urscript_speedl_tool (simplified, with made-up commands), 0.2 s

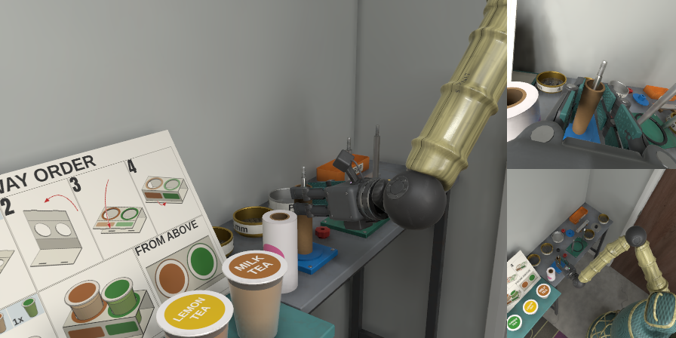R 90 332 838, -57 27 78, 81 0 59, 32. Camera 462, -1 31 95, 100 4 0

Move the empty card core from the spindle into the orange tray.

speedl(in_tool([0.067, 0.001, -0.018, 0.00, 0.00, 0.00]), a=5)
rq_move(189)
